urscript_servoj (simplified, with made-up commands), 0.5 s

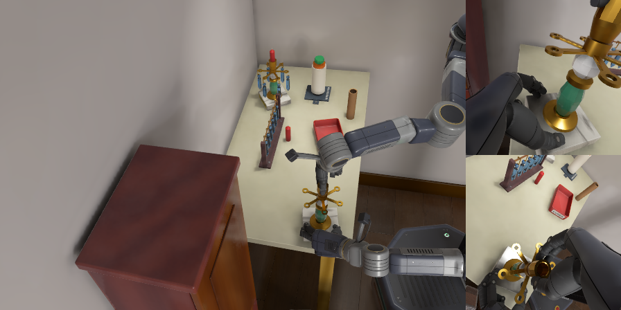R joints -54 86 77 37 -101 -106 113, 537 46 206, 4 19 -98, -16 -97 -20, 25, tips 15 26 124, 24 64 125, 6 66 125, -10 43 56, -22 42 51. L joints 54 27 -68 75 80 -44 -7, 541 82 41, -3 -77 -64, -99 12 -9, 73, tips 21 -4 125, 24 -92 126, 9 -92 125, -10 -41 64, -21 -40 58. Torso joints 585. Base. Camera 724 829 1215, 5 -68 -73, -99 5 -11
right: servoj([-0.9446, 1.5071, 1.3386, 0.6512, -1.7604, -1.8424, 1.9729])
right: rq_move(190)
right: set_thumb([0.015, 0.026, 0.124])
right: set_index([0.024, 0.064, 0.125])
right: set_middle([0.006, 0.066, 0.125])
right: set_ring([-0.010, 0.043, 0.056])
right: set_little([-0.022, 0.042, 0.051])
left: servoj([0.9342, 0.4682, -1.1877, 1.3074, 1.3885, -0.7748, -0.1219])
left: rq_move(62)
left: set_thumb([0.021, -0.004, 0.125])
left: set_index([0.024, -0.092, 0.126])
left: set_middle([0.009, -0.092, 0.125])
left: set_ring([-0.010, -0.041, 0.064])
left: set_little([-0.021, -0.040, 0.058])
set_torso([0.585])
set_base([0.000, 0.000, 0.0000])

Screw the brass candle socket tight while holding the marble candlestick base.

right: servoj([-0.9065, 1.5180, 1.3499, 0.5945, -1.7352, -1.8859, 2.1101])
right: rq_move(229)
right: set_thumb([0.015, 0.043, 0.119])
right: set_index([0.023, 0.059, 0.123])
right: set_middle([0.006, 0.057, 0.122])
right: set_ring([-0.011, 0.043, 0.056])
right: set_little([-0.021, 0.041, 0.052])
left: servoj([0.9298, 0.4649, -1.1909, 1.2971, 1.3829, -0.7713, -0.1259])
left: rq_move(58)
left: set_thumb([0.015, -0.002, 0.125])
left: set_index([0.024, -0.091, 0.126])
left: set_middle([0.006, -0.091, 0.126])
left: set_ring([-0.010, -0.041, 0.065])
set_base([0.000, 0.000, 0.0002])
